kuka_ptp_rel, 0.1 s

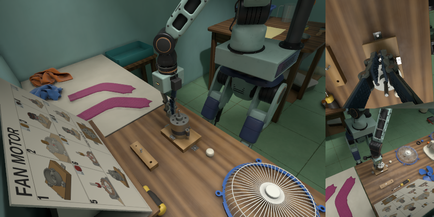R joints -34 44 -49 122 55 39 39, 433 -52 864, 1 -1 -100, -100 3 -1, 8. Torso joints 380. Base. Camera 789 385 1338, -46 -63 -63, -76 65 -10

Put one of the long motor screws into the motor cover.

PTP_REL {A1 0.57, A2 0.51, A3 0.71, A4 -0.14, A5 0.64, A6 -0.43, A7 -0.49}
GRIP(0.0)
